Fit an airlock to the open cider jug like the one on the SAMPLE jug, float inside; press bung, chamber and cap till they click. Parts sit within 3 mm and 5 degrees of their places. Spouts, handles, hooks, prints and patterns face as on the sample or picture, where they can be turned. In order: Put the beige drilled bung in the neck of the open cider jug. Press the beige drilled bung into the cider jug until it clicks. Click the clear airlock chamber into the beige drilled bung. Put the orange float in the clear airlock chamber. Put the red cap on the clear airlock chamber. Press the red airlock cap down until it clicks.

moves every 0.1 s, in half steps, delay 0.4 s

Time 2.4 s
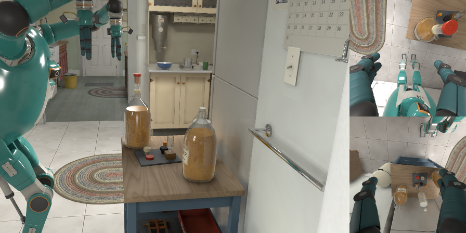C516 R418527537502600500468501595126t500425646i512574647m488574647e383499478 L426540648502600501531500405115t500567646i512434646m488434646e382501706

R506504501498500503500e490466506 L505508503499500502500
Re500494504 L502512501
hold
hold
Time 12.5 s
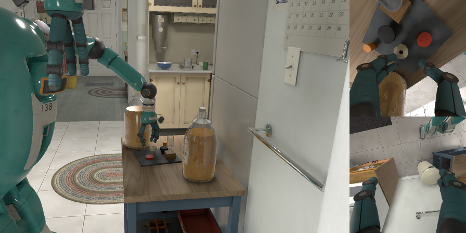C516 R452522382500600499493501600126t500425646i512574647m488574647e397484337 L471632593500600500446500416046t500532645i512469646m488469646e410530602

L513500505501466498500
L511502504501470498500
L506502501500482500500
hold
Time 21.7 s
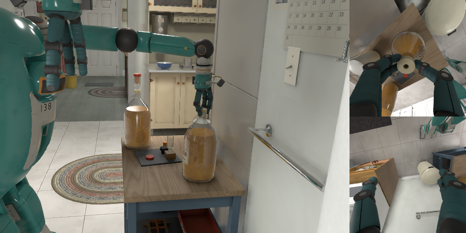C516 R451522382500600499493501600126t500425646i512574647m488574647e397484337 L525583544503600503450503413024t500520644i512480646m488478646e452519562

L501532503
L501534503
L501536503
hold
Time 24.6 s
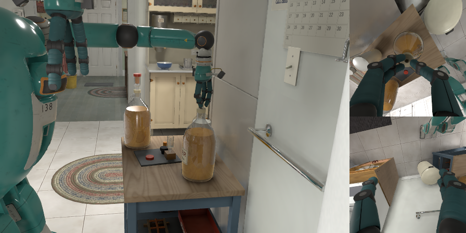C516 R452522382500600499493501600126t500425646i512574647m488574647e397484337 L525574545502600503450503413007t500512644i512488646m488487646e451514563

Lt500505503i500497502m500496502
L500504500t500504502m500498501
hold
hold
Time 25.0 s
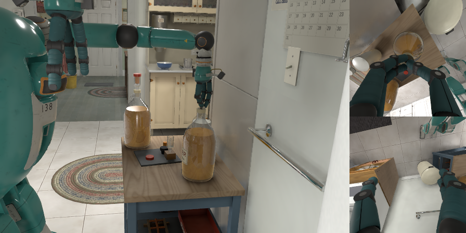C516 R452522382500600499493501600126t500425646i512574647m488574647e397484337 L525575545502600503450503413000t500507644i512492645m488491645e451514563

hold
L498504499
L498510499
L499514502
L501518503
L501524503
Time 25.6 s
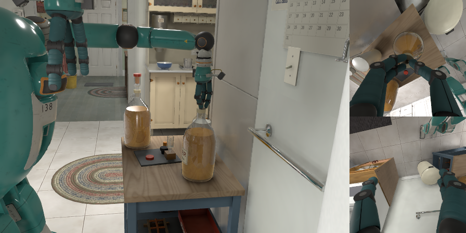C516 R452522382500600499493501600126t500425646i512574647m488574647e397484337 L525575545502600503450503413004t500511646i512490647m488490646e451515563

L501528503
L501534503m500500501
L501538503t500501501
L500538504
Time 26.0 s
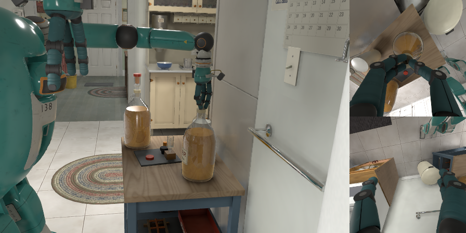C516 R452522382500600499493501600126t500425646i512574647m488574647e397484337 L524576544502600502450503413004t500511645i512490647m488490646e451515563

L500540504t500500501i500502500m500501500
Lt500497499i500504498m500504499
Lt500494498i500506498m500506498
L501540505i500507498m500507498
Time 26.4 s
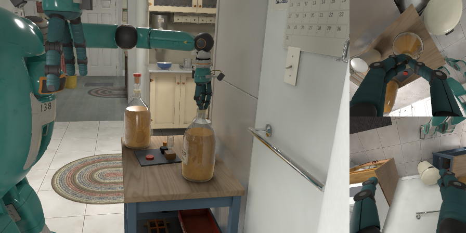C516 R451522382500600499493501600126t500425646i512574647m488574647e397484337 L524576544503600502450503413004t500510644i512489647m488489646e451515563

Li500504499
Lt500500501i500500501m500502501
L502508501i500500501
L500518500t500499500i500501500m500502500
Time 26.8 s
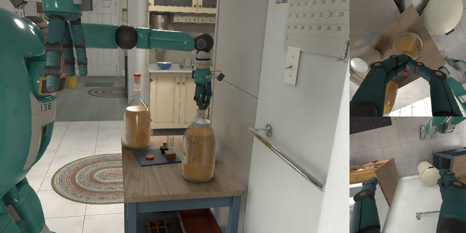C516 R451523382500600499493501600126t500425646i512574647m488574647e397484337 L525577545502600503450504413000t500506642i512494644m488492644e451516563

L498520499t500498500i500502500m500503500
L496516500t500499500i500501500
L498510499m500502500
L498506499t500502501i500499501m500500501
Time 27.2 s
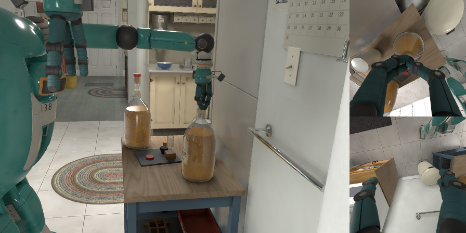C516 R452522382500600499493501600126t500425646i512574647m488574647e397485337 L525577545502600503450503413000t500505642i512495644m488493644e452515563

L496490500499500502500t500504502i500497501m500498501
L494470503t500513503i500489502m500490502
L483458522t500521503i500480502m500481502
L461466547499500502500t500521501i500479501m500480501
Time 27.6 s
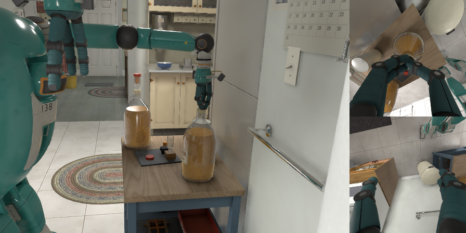C516 R452522382500600499493501600126t500425646i512574647m488574647e397485337 L525577545502600503450504413000t500505642i512495645m488493645e451515563

L447492568t500514500
L443526575
L445552572497500501500
L449566565
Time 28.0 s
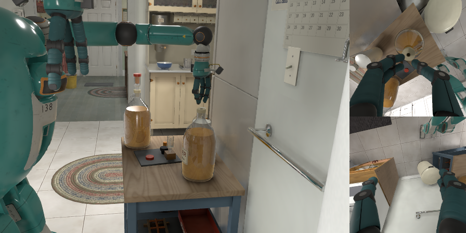C516 R452522382500600499493501600126t500425646i512574647m488574647e397485337 L520569550501600503450503413029t500524646i512478647m488478647e447511570

L454576559499500502500
L459582555
L462588550499500502500
L465592544499500502500
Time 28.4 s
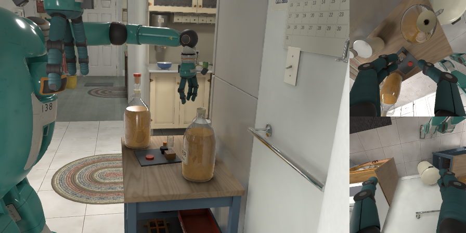C516 R452522382500600499493501600126t500425646i512574647m488574647e397485337 L508578566501600501450502413042t500530645i512471647m488471647e435514586

L470592540499500502500
L473590535
L478582526499500502500
L487564515
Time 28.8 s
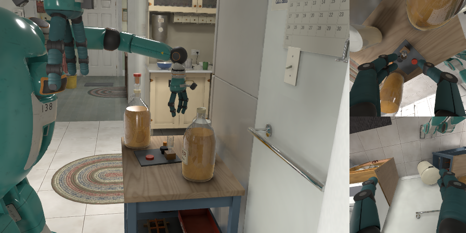C516 R452522382500600499493501600126t500425646i512574647m488574647e397484337 L500596577500600501450501413042t500530645i512471647m488471647e428521592

L495542509
L498518503
hold
hold
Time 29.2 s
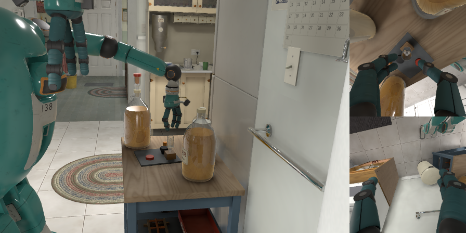C516 R452522382500600499493501600126t500425646i512574647m488574647e397484337 L495613583499600500450499413042t500530645i512471647m488471647e426529593

hold
hold
L501512498
L500522496
L500532496
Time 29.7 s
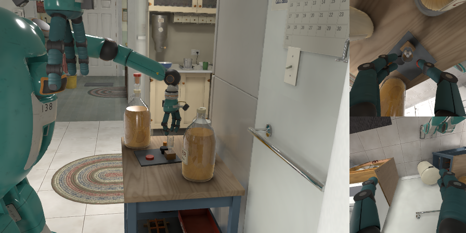C516 R452522382500600499493501600126t500425646i512574647m488574647e397484337 L495616583499600500450500413042t500530645i512471647m488471647e426530592

L501534498
L500538500
L500536500501500498500
L498530499
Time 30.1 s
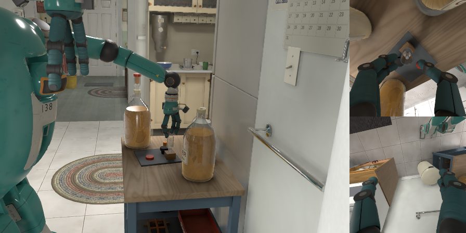C516 R452522382500600499493501600126t500425646i512574647m488574647e397484337 L495620582499600500450499413042t500530645i512471647m488471647e426532591

L499522502t500496500i500504500m500504500
L500514500t500488500i500512500m500512500
L500508500i500512500m500512500
Lt500489500i500512500m500512500
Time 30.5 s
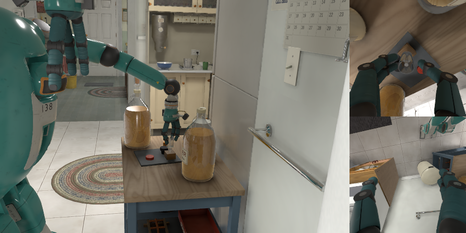C516 R452522382500600499493501600126t500425646i512574647m488574647e397484337 L495627582500600500450500413042t500530645i512471647m488471647e427536589

Lt500494497i500504498m500505498
Lt500483492i500511495m500512495
Lt500473486i500518491m500519491
Li500519492m500520491
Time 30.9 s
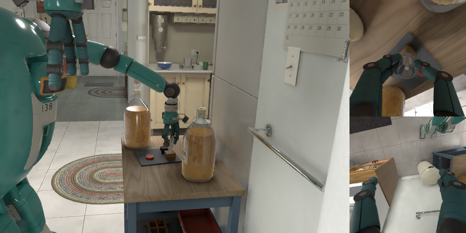C516 R452522382500600499493501600126t500425646i512574647m488574647e397484337 L495629582500600500450500413025t500522646i512480647m488479647e428537588

Lt500474488i500520492m500522491
hold
hold
L500488500
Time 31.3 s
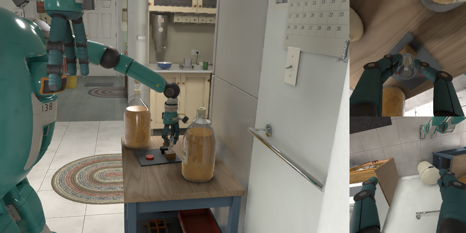C516 R452522382500600499493501600126t500425646i512574647m488574647e397484337 L495629582500600500450500413022t500519644i512481646m488480646e428537588

L500472500
L501452498
L500438496
L505418491
L510404487
L516398480
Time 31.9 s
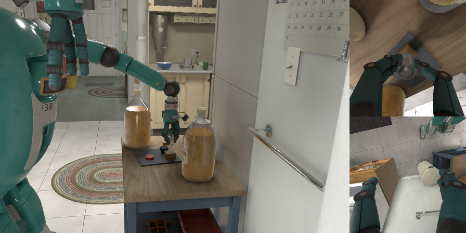C516 R452522382500600499493501600126t500425646i512574647m488574647e397484337 L495625582500600500450500413022t500519644i512481646m488480646e427534590

L520400470
L524402463
L529404459
L534408453
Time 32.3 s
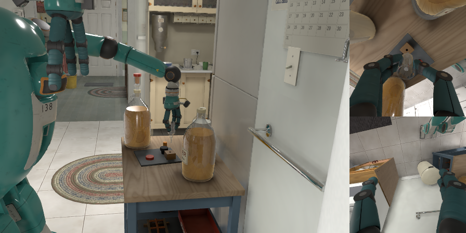C516 R452522382500600499493501600126t500425646i512574647m488574647e397484337 L496606580500600500450501413022t500519644i512481646m488480646e426524593

L540414447
L543420442
L543424437
L547432435
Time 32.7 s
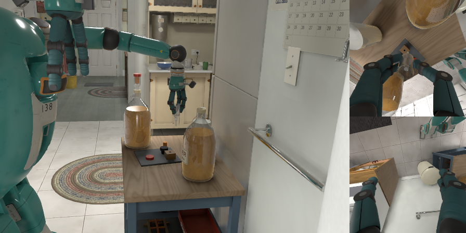C516 R452522382500600499493501600126t500425646i512574647m488574647e397484337 L502584572500600500450500413022t500519644i512481646m488480646e431516590

L547442435
L538458446
L530472460
L516486480
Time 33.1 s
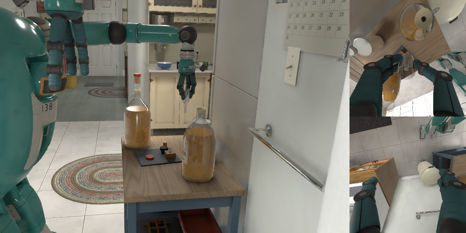C516 R452522382500600499493501600126t500425646i512574647m488574647e397484337 L512567559500600500450500413022t500519644i512481646m488480646e441510579

hold
hold
hold
L500500500
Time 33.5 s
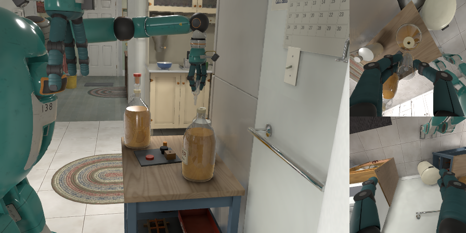C516 R452522382500600499493501600126t500425646i512574647m488574647e397484337 L519558548500600501450500413022t500519644i512481646m488480646e448507569

hold
hold
hold
hold
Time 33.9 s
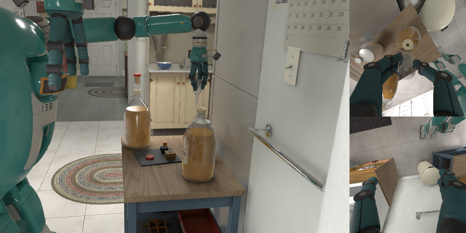C516 R452522382500600499493501600126t500425646i512574647m488574647e397484337 L519558548500600501450501413022t500519644i512481646m488480646e448507569

L505500496
L511500493
L515502490
L517504491503500499500
L514506492
L511508493503500499500
L506512497m500523490
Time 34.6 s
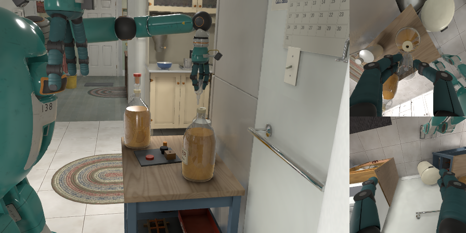C516 R452522382500600499493501600126t500425646i512574647m488574647e397484337 L521558547500600501450500413022t500519644i512481646m488480646e450507566

L503514499
L500514500
L500514500
L500514500
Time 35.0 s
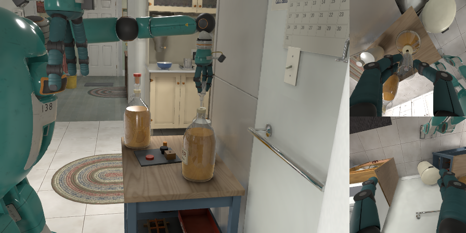C516 R452522382500600499493501600126t500425646i512574647m488574647e397484337 L524560545500600502450502413022t500519644i512481646m488480646e451508562

L500512500
hold
hold
hold
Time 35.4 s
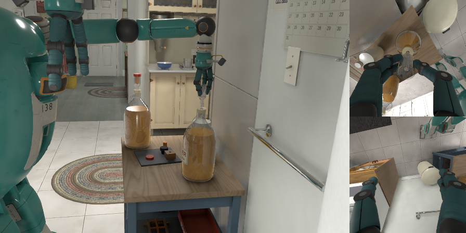C516 R452522382500600499493501600126t500425646i512574647m488574647e397484337 L524563545500600502450502413022t500519644i512481646m488480646e451509563

L500502500
L500508500
L500514500
L500514500
L500514500
L500514500
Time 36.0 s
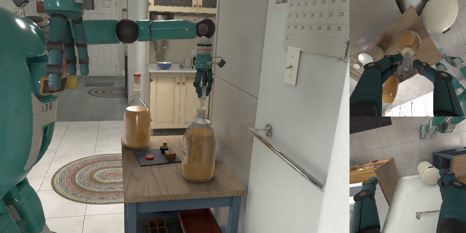C516 R452522382500600499493501600126t500425646i512574647m488574647e397484337 L524564545500600502450502413022t500519644i512481646m488480646e451510563

L500514500
L500514500
L499520502
L499524502
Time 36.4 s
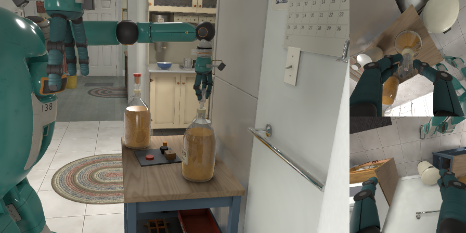C516 R452522382500600499493501600126t500425646i512574647m488574647e397484337 L524568545500600502450502413022t500519644i512481646m488480646e451512563

L499528502
L499532502i500520492m500521492
L499532502
hold
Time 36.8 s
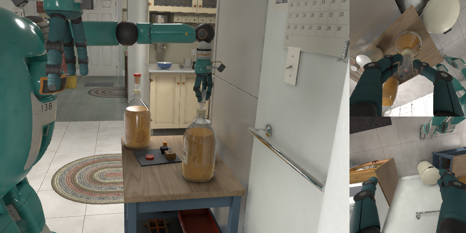C516 R452522382500600499493501600126t500425646i512574647m488574647e397484337 L524568545501600502450503413021t500519644i512481646m488480646e451512563

hold
L499508502t500480491i500515495m500517495
L498514503t500493498i500505499m500506499
L496514502t500501500i500499500m500499500
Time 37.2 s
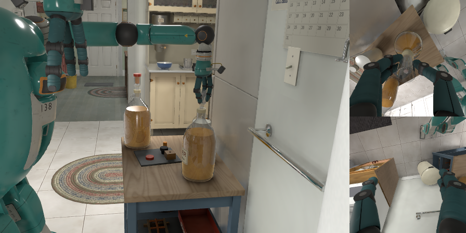C516 R452522382500600499493501600126t500425646i512574647m488574647e397484337 L524570545501600502450503413021t500519644i512482645m488480645e451513563

L496510502t500502500i500498500m500498500
L499508502t500503500i500497500m500497500
L499500502t500504500i500497500m500497500
Lt500507501i500493501m500494501
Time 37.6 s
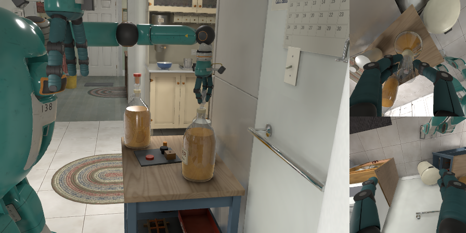C516 R452522382500600499493501600126t500425646i512574647m488574647e397484337 L524570545501600502450503413023t500520644i512481645m488478646e451513563

L500492500i500493501m500496501
L500474500i500495501
L499452502t500502500m500499500
L493428508499494502500m500499500
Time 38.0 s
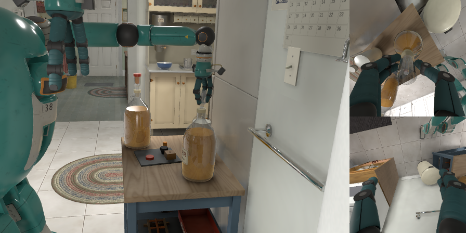C516 R452522382500600499493501600126t500425646i512574647m488574647e397485337 L524571545500600502450502413032t500525645i512476645m488475646e451513563

L485420521499488502500t500501500
L470448552500478500500
L455490578499470502500t500496500i500504500m500504500
L451528589497468501500m500505500
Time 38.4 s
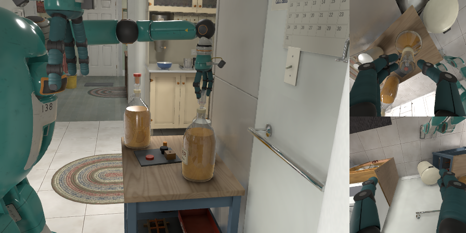C516 R452522382500600499493501600126t500425646i512574647m488574647e397484337 L523560546500600502452502412040t500529645i512472646m488472647e451508563

L454548584498468499500t500496500i500505500m500505500
L456562576499468502500i500502500m500502500
L458570573499466502500t500490497i500508498m500507498
L463576569500466500500t500498500i500502500m500502500
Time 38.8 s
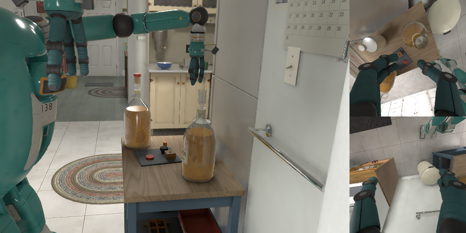C516 R452522382500600499493501600126t500425646i512574647m488574647e397484337 L515556561500600501470501405035t500527645i512474646m488474647e443506577

L464580567500468500500t500492498i500506499m500507499
L466582563500468500500t500503502i500498501m500498501
L466586559500466500500
L468588555500468500500
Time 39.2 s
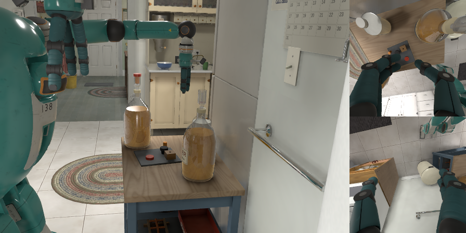C516 R452522382500600499493501600126t500425646i512574647m488574647e397484337 L506570577499600501496501400023t500520644i512480645m488480646e432511588

L472590553498468499500
L473592551498466499500t500501500
L473594547500468500500
L474596545500468500500
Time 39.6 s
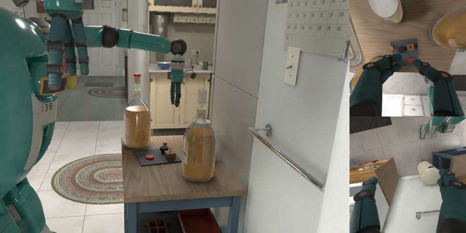C516 R452522382500600499493501600126t500425646i512574647m488574647e397484337 L498589590499600501520501402027t500522646i512479646m488479646e425518594

L477596544500468500500
L479594541500474500500
L480590535501482498500
L486572524501490498500
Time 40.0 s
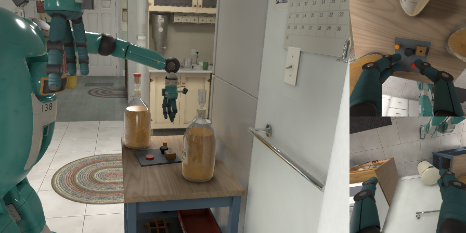C516 R452522382500600499493501600126t500425646i512574647m488574647e397484337 L492610601499600499544500410028t500523646i512478646m488478647e422528595

L492554514
L497530505
hold
hold
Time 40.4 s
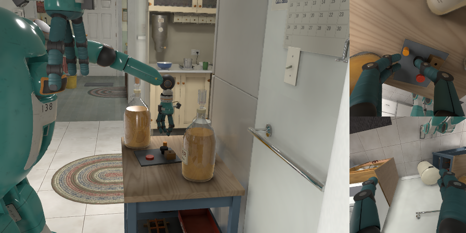C516 R452522382500600499493501600126t500425646i512574647m488574647e397484337 L488629609499600499557500418028t500523646i512478646m488478647e423538592

hold
hold
L504500498
L506502497
L506508497501500498500
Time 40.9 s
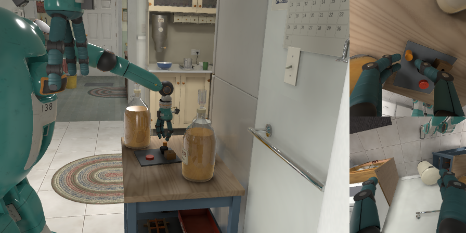C516 R452522382500600499493501600126t500425646i512574647m488574647e397484337 L488633609499600499557500418028t500523646i512478646m488478647e424541590

L506516497
L504524498
L501528498
L499526502
L500520500t500496500i500504500m500504500
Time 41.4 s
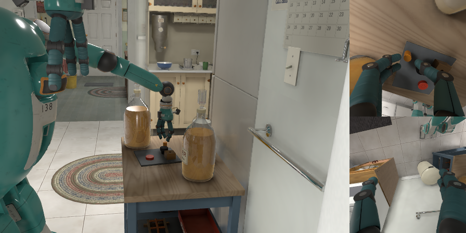C516 R452522382500600499493501600126t500425646i512574647m488574647e397484337 L489634609500600500557500418028t500523646i512478646m488478647e425542588

L500512500t500495500m500505500
L500508500t500495500i500505500m500505500
Lt500495500i500505500m500505500
Lt500495500i500505500m500505500
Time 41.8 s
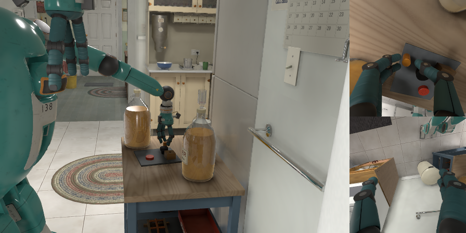C516 R452522382500600499493501600126t500425646i512574647m488574647e397484337 L489639609500600500557500418028t500523646i512478646m488478647e427546585

Lt500495500i500505500m500505500
Lt500495500i500505500m500505500
Lt500500499i500505500m500500499
Lt500497499i500501500m500502499
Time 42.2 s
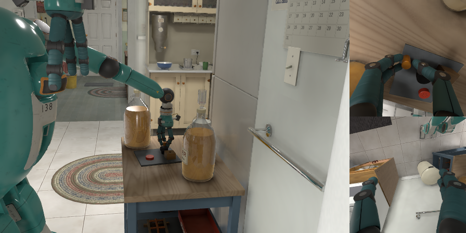C516 R452522382500600499493501600126t500425646i512574647m488574647e397484337 L489641608500600500558500418016t500517646i512484646m488484647e428547584

Lt500495498i500501499m500504499
hold
L500496500i500502499
L501476498
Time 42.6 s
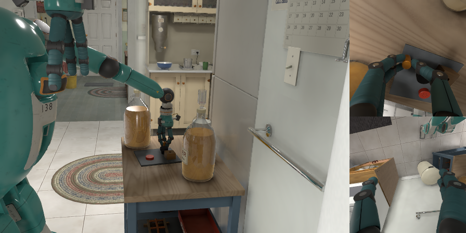C516 R452522382500600499493501600126t500425646i512574647m488574647e397484337 L489641608500600500557500418012t500515646i512488647m488486647e428547584

L502452497
L506428490
L508414482500502500500
L512412475500514500500
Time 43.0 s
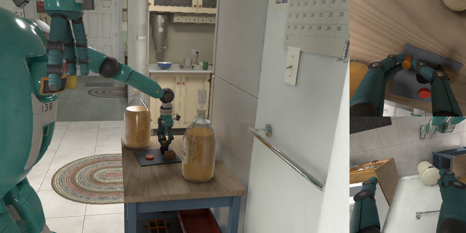C516 R452522382500600499493501600126t500425646i512574647m488574647e397484337 L489640608500600500557500418011t500514646i512487647m488486647e427545586

L514420471499528502500
L516424468499534502500
L517426466500536500500
L518428464500536500500
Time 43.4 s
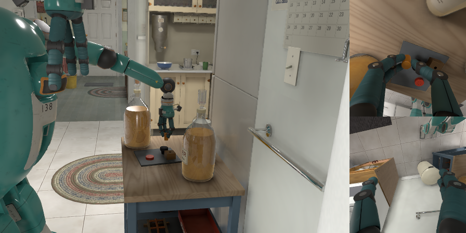C516 R452522382500600499493501600126t500425646i512574647m488574647e397484337 L491624606500600500556500417011t500514646i512487647m488486647e423534593

L519430463499536502500
L521430459499536502500
L522432457500534500500
L522434457500534500500
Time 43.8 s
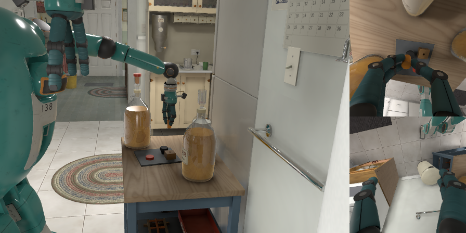C516 R452522382500600499493501600126t500425646i512574647m488574647e397484337 L494607598500600500533500405011t500514646i512487647m488486647e423525595

L522434455500536500500
L524436451500536500500
L526438451500536500500
L526440451499534502500
